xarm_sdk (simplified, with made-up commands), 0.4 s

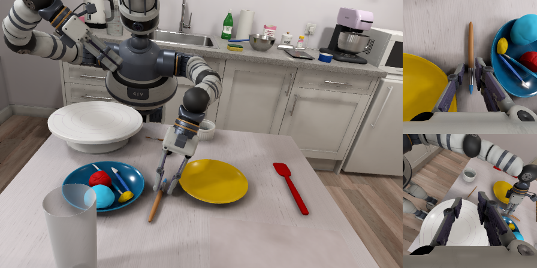R 438 -32 1059, -15 74 -65, 90 38 22, 34. L 696 153 827, 40 -26 -88, -17 -96 21, 23. Camera 1282 155 1297, -88 11 -47, 5 99 13
right.set_servo_cartesian([438.4, -31.5, 1058.9, 161.2, -46.4, 126.6])
right.set_gripper_position(241)
left.set_servo_cartesian([695.7, 153.0, 827.1, 166.2, -25.7, -3.7])
left.set_gripper_position(163)

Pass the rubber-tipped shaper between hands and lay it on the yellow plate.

right.set_servo_cartesian([438.4, -31.6, 1058.8, 161.2, -46.4, 126.6])
left.set_servo_cartesian([698.0, 151.3, 822.4, 166.2, -25.7, -3.7])
